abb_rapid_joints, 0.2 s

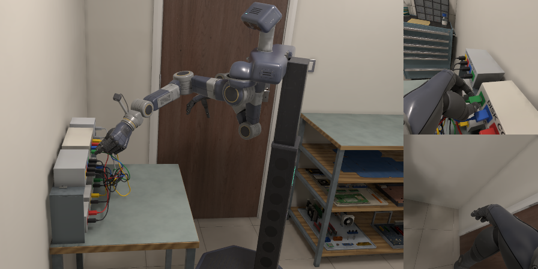R joints 27 5 -3 128 14 -98 -17, 390 -279 134, 0 0 -100, 100 0 0, 96, tips 15 -12 123, 21 106 124, 4 106 125, -13 107 122, -28 104 102. L joints -21 84 100 93 94 22 -115, 508 555 218, 65 37 -66, 49 -87 0, 3, tips 15 -35 124, 15 -61 125, 6 -44 65, -9 -41 58, -21 -40 53. Torso joints 662. Base. Camera -224 1760 834, 26 -90 -36, -95 -30 8
T_ROB_R: MoveAbsJ [26.9,4.9,-3.4,128.1,14.4,-97.9,-16.8], vmax, fine, tool0;
T_ROB_R: g_MoveTo 96.0;
T_ROB_R: Set_thumb [14.9,-12.0,123.1];
T_ROB_R: Set_index [21.1,105.7,124.2];
T_ROB_R: Set_middle [4.0,106.3,125.3];
T_ROB_R: Set_ring [-12.5,106.7,121.6];
T_ROB_R: Set_little [-28.2,104.4,102.2];
T_ROB_L: MoveAbsJ [-20.8,83.7,100.1,92.9,94.1,22.0,-114.6], vmax, fine, tool0;
T_ROB_L: g_MoveTo 2.7;
T_ROB_L: Set_thumb [15.4,-35.0,124.1];
T_ROB_L: Set_index [15.4,-61.2,125.4];
T_ROB_L: Set_middle [6.4,-44.2,65.1];
T_ROB_L: Set_ring [-9.5,-40.9,57.6];
T_ROB_L: Set_little [-21.2,-40.3,52.6];
Set_torso [661.9];
Set_base [0.0,0.0,0.0];

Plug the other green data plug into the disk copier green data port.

T_ROB_R: MoveAbsJ [26.9,5.0,-3.4,128.0,14.4,-97.9,-16.8], vmax, fine, tool0;
T_ROB_L: MoveAbsJ [-20.8,83.7,100.0,92.6,93.6,22.2,-114.0], vmax, fine, tool0;
T_ROB_L: g_MoveTo 0.0;
T_ROB_L: Set_thumb [19.4,-68.0,108.1];
T_ROB_L: Set_index [22.4,-28.1,108.4];
T_ROB_L: Set_middle [6.4,-45.2,63.1];
T_ROB_L: Set_ring [-10.5,-41.9,56.6];
T_ROB_L: Set_little [-21.2,-41.1,51.3];
Set_base [0.1,0.0,0.0];
